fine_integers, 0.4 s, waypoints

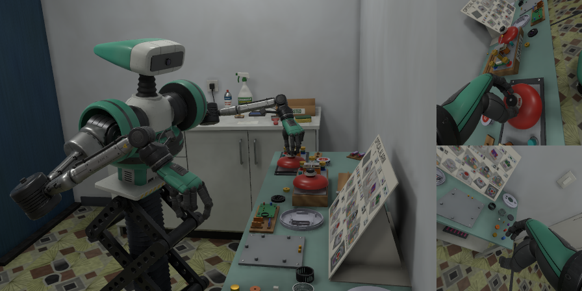R 430 -362 192, 0 0 -100, 100 9 0, 49, tips 15 14 124, 24 79 125, 6 79 125, -10 40 66, -21 39 60. L 356 542 78, -1 0 -100, -75 66 1, 33, tips 17 -23 125, 24 -71 125, 6 -71 125, -9 -41 57, -22 -41 51. Base. Camera 995 -1192 648, -48 83 -28, 88 48 -7
42963,-36214,19250,-21203,-23174,-14,4939,1527,1426,12396,2413,7855,12505,619,7875,12466,-992,4002,6591,-2101,3931,5984,35595,54180,7845,12863,-28606,-86,3258,1657,-2328,12474,2359,-7090,12544,600,-7083,12535,-929,-4149,5680,-2182,-4145,5081,0,0,0

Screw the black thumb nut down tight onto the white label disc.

42960,-36254,19234,-21204,-23175,-20,4976,1543,1399,12395,2410,7864,12504,616,7861,12463,-995,4001,6591,-2154,3934,5908,35601,54189,8013,22514,-21907,-47,944,1516,-3339,12480,2381,-6814,12461,603,-6815,12468,-1030,-4049,6580,-2082,-3945,5981,-2,6,-2
